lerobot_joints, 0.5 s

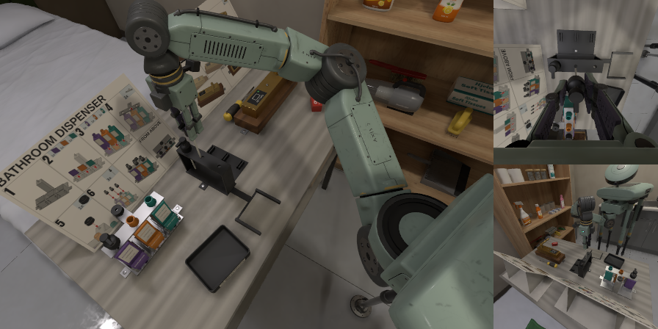R joints 28 113 -70 82 112 -111 -49, 712 153 1032, 0 0 -100, -93 -36 0, 29. Torso joints 565. Base. Camera 258 271 1509, 48 -28 -83, -61 -79 -9
{"j1.pos": 28.1, "j2.pos": 113.0, "j3.pos": -70.2, "j4.pos": 82.2, "j5.pos": 111.9, "j6.pos": -111.3, "j7.pos": -48.6, "grip.pos": 24, "t1.pos": 565.5, "forward.pos": 0.0, "left.pos": 0.0, "turn_left.pos": 0.0}

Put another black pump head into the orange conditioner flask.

{"j1.pos": 12.2, "j2.pos": 114.5, "j3.pos": -69.2, "j4.pos": 73.9, "j5.pos": 109.9, "j6.pos": -115.1, "j7.pos": -79.5, "grip.pos": 19, "t1.pos": 565.9, "forward.pos": 0.0, "left.pos": -0.2, "turn_left.pos": 0.0}
